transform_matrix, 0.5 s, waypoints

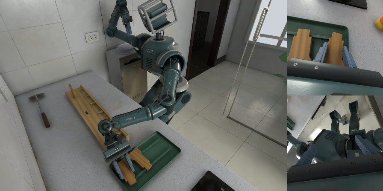R 178 -177 737, -7 40 -91, -17 -91 -38, 110. L 494 642 408, -16 73 -66, 97 22 1, 41. Base. Camera 548 1011 1057, -29 -76 -58, -92 38 -3
right matrix: 0.984 -0.166 -0.072 0.178 -0.124 -0.909 0.398 -0.177 -0.132 -0.383 -0.914 0.737; gripper: 0.110
left matrix: -0.157 0.975 -0.159 0.494 0.646 0.223 0.730 0.642 0.747 0.012 -0.664 0.408; gripper: 0.041
base: 0.000 0.000 0.000

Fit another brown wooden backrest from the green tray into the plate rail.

left matrix: -0.156 0.975 -0.159 0.493 0.646 0.223 0.730 0.642 0.748 0.011 -0.664 0.449; gripper: 0.031
